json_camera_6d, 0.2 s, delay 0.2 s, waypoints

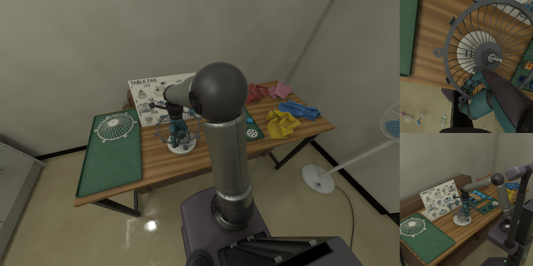R -122 54 651, -5 100 -3, 9 3 99, 26, tips 14 26 124, 23 67 125, 6 66 125, -10 40 59, -21 39 54. Base. Camera 707, 0 -62 -79
{"arm": {"position": [-0.122, 0.054, 0.651], "rotation": [-0.994, -0.043, 0.096, 0.095, 0.034, 0.995], "gripper": 0.026, "thumb": [0.014, 0.026, 0.124], "index": [0.023, 0.067, 0.125], "middle": [0.006, 0.066, 0.125], "ring": [-0.010, 0.040, 0.059], "little": [-0.021, 0.039, 0.054]}, "base": [0.000, 0.000, 0.000]}

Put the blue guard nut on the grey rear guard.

{"arm": {"position": [-0.122, 0.052, 0.652], "rotation": [-0.994, -0.043, 0.096, 0.095, 0.034, 0.995], "gripper": 0.022, "thumb": [0.015, 0.029, 0.124], "index": [0.023, 0.066, 0.126], "middle": [0.007, 0.065, 0.125], "ring": [-0.010, 0.041, 0.064], "little": [-0.021, 0.040, 0.056]}, "base": [0.000, 0.000, 0.000]}
